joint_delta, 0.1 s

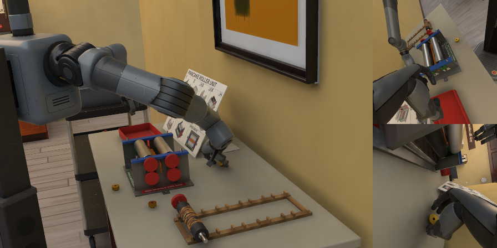R joints 16 75 -46 99 122 -18 -109, 545 -326 13, 60 -3 -80, 16 98 8, 38, tips 17 20 123, 26 74 124, 6 74 125, -13 40 67. L joints 69 55 -72 126 79 -65 -22, 449 18 190, 23 26 -94, 22 93 31, 20, tips 17 -21 108, 26 -71 109, 6 -44 75, -13 -40 67. Torso joints 767. Base. Camera -698 -1267 666, 72 63 -31, 64 -77 -8

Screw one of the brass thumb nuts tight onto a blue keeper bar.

R501499499498499500500482t500511500i499490500m500488500r500500500 L500499500499501500500499t500500500i500500500m500500500r500500500 B500500500
